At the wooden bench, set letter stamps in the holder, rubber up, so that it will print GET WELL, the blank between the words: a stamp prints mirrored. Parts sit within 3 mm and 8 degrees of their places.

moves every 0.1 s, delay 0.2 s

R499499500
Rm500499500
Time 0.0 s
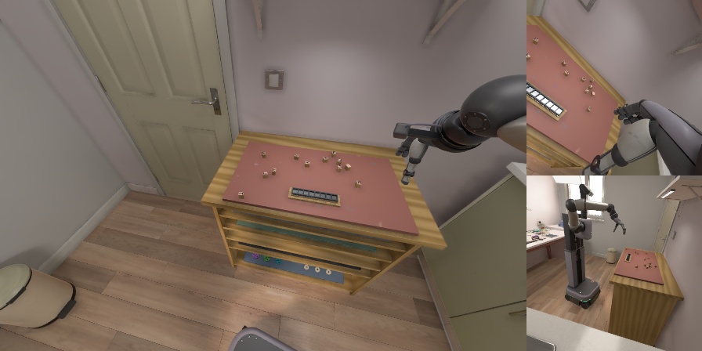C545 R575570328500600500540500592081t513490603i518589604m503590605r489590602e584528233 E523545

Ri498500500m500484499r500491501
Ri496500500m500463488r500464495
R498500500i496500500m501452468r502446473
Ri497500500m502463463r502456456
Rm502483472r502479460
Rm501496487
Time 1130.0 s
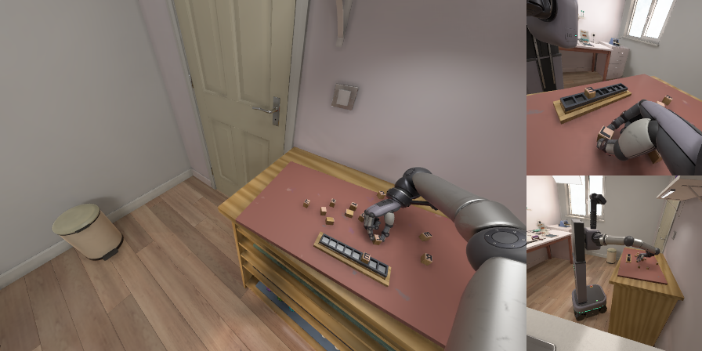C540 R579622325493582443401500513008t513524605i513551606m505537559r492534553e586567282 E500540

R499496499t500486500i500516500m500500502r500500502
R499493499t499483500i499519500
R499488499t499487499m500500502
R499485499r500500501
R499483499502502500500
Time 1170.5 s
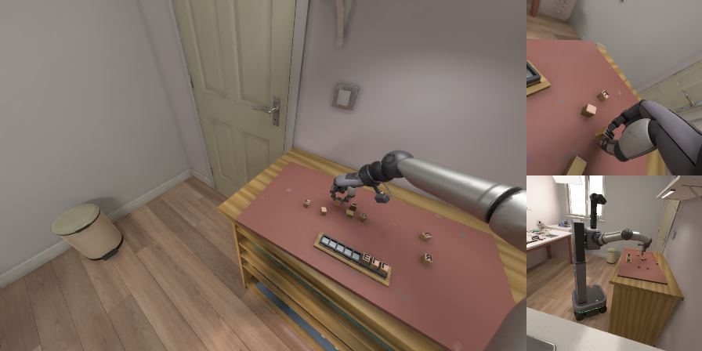C540 R560614353501600500420501560005t513527604i513551605m505538554r492535549e589553272 E500540

R506513458500526501500
R505514463500523501500
R504513470500519501500
R503510479500513500500
hold
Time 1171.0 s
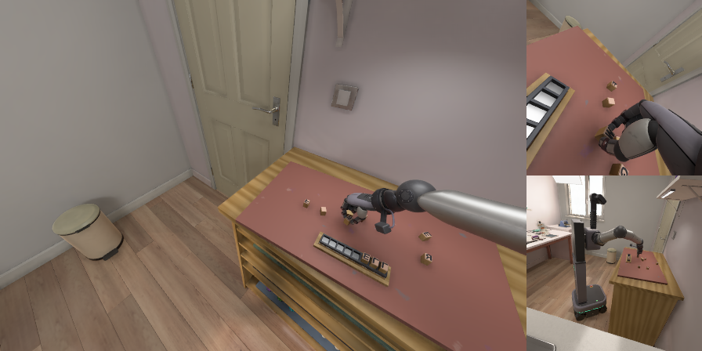C540 R563617337500600500447500585005t513527604i513551605m505538554r492535549e595546253 E500540

hold
R500500499
hold
hold
R499502500
R499505500
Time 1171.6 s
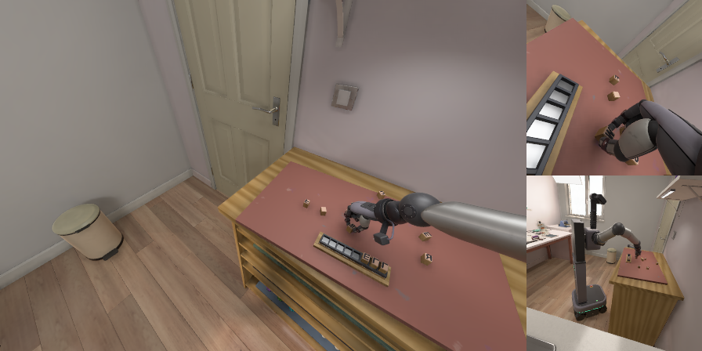C540 R564620333500600500455500589005t513527604i513551605m505538554r492535549e593541250 E500540

R499506500
R499505500
hold
hold
hold
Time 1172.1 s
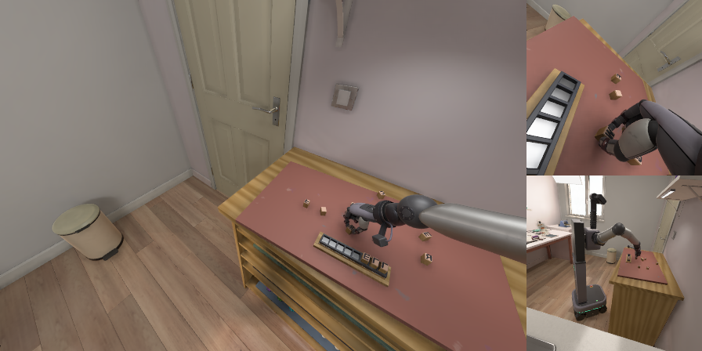C540 R564621333500600500455500589005t513527604i513551605m505538554r492535549e593541251 E500540

Rt500502499i500497499
Rt501500500i500499500
Rt500499500i500502500
Rt500498500i500503500
Rt500496500i500504500
R499499500t500491500i500509500m500500502r500500502
